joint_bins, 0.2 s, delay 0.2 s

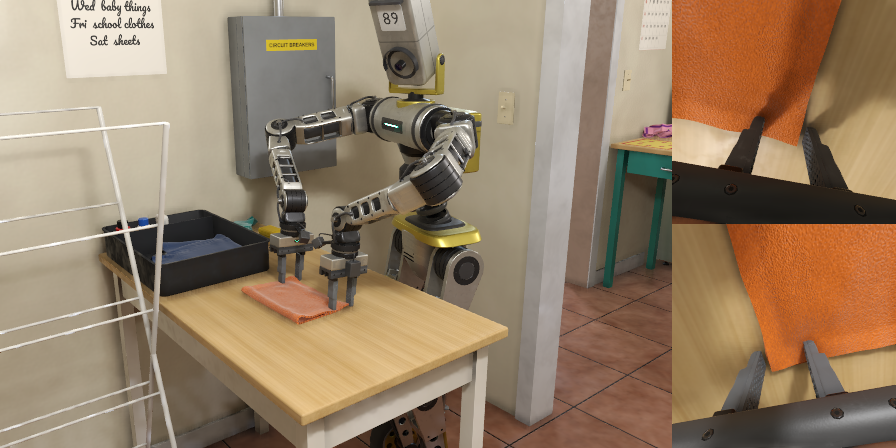R joints 82 11 -116 90 76 -62 -19, 409 -4 16, 9 2 -100, 96 26 9, 42. L joints 78 52 -114 118 59 -65 1, 351 210 16, 10 2 -100, -96 -26 -10, 42. Torso joints 471. Base. Camera 901 1529 631, -36 -89 -28, -92 38 -1

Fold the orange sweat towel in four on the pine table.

128 128 129 126 130 128 125 57 128 128 128 127 128 128 127 58 128 128 128 128
